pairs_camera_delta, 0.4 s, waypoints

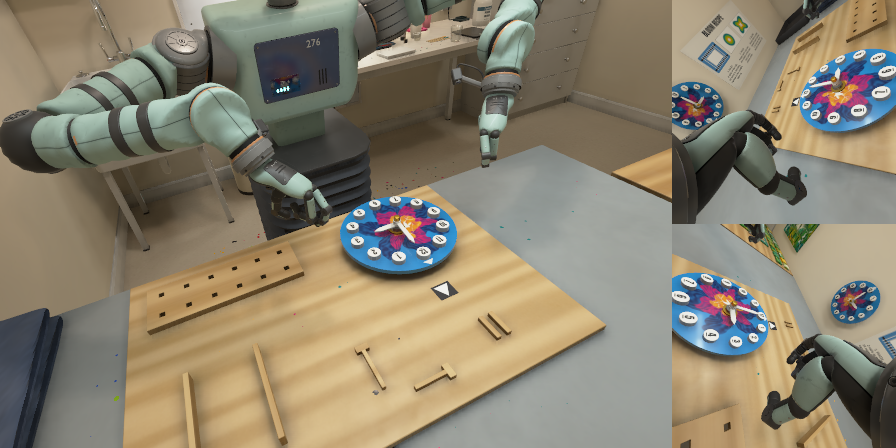R -53 -2 569, 11 78 62, 89 21 -41, 29, tips 13 11 91, 13 68 92, 5 37 62. L 274 -118 660, 10 78 62, 28 -62 73, 29, tips 13 -11 91, 13 -68 92, 5 -37 63. Base. Camera 480, -10 -78 -62

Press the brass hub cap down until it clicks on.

done
